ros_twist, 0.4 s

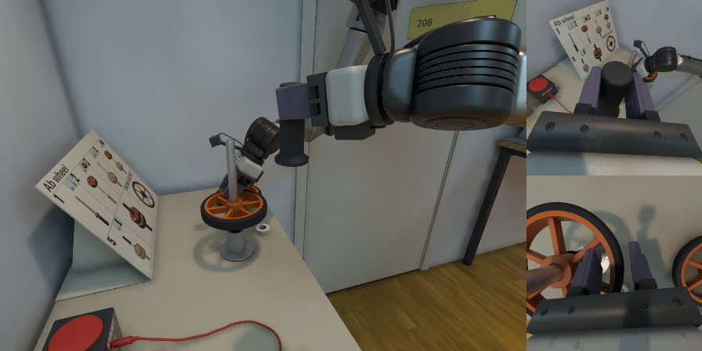R 550 -273 143, 56 -22 -80, -36 -93 1, 36. L 620 42 417, 16 -97 -19, -99 -16 0, 33. Base. Camera 879 304 475, -56 -72 -40, -79 61 -1

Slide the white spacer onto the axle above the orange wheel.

right_twist: {linear: {x: -0.059, y: 0.026, z: 0.104}, angular: {x: -0.03, y: -0.08, z: -0.07}}
right_gripper: {position: 0.036}
left_twist: {linear: {x: 0.000, y: 0.000, z: 0.000}, angular: {x: 0.00, y: 0.00, z: 0.00}}
left_gripper: {position: 0.000}
cmd_vel: {linear: {x: 0.000, y: 0.000}, angular: {z: 0.000}}
